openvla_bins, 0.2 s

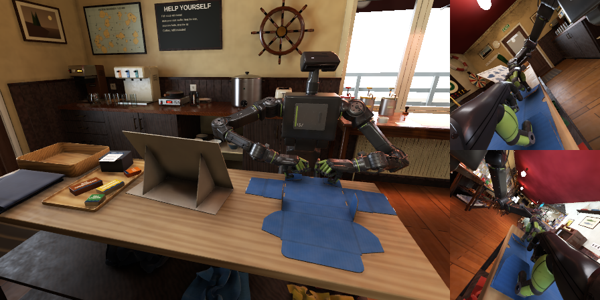R 343 117 1058, 52 84 17, 81 -42 -41, 29, tips 15 17 107, 16 78 108, 6 44 75, -10 40 66, -21 39 59. L 435 125 1030, -50 75 44, 82 57 -3, 28, tips 15 -18 106, 16 -78 107, 6 -44 74, -10 -40 66, -21 -39 60. Base. Camera 518, -1 -93 -36

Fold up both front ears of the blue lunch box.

119 103 119 130 125 135 77 128 128 128 128 128 128 128 128 128 128 128 128 128 128 128 136 103 114 128 130 121 77 128 128 128 128 128 128 128 128 128 128 128 128 128 128 128 128 128 128
